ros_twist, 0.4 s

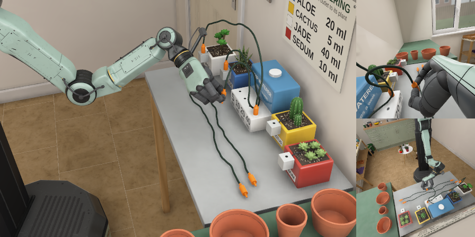R 796 -32 115, 71 -9 -69, 0 -99 13, 2, tips 22 41 129, 24 70 131, 8 54 76, -13 52 67. Camera 792 -1160 907, -10 79 -61, 99 9 -5

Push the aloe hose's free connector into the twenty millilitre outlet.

twist: {linear: {x: 0.071, y: 0.105, z: -0.036}, angular: {x: 0.26, y: -0.30, z: -0.30}}
gripper: {position: 0.000}
thumb: {thumb_x: 0.000, thumb_y: 0.000, thumb_z: 0.000}
index: {index_x: 0.000, index_y: 0.000, index_z: 0.000}
middle: {middle_x: 0.000, middle_y: 0.000, middle_z: 0.000}
ring: {ring_x: 0.000, ring_y: 0.000, ring_z: 0.000}
